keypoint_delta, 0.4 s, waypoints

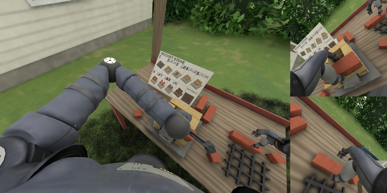R 617 583 132, 0 100 -1, 66 1 75, 66, tips 15 7 125, 24 88 126, 6 87 126, -10 40 66, -21 39 60. L 170 472 170, -1 100 0, -65 -1 -76, 42, tips 15 -18 124, 24 -75 126, 6 -75 126, -10 -43 56, -22 -41 51. Base. Camera 1467, 0 80 60, 100 0 0

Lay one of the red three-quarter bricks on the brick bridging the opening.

R498525505500500500500500501t500500500i500500500m500500500r500500500l500500500 L499513501510500511490500489t503468491i499516496m499516494r499500500l500500500 B500500500
